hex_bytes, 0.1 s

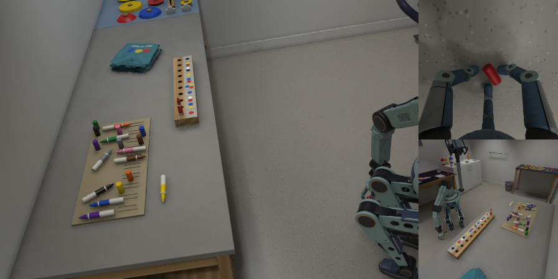R 634 1705 1407, -3 100 1, -53 -3 85, 39, tips 0 -27 146, 24 14 146, -23 14 147. Base. Camera 1720, -9 64 76, 99 13 0

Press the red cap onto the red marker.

800800800800800800B9A800800800800800800800800800800800800
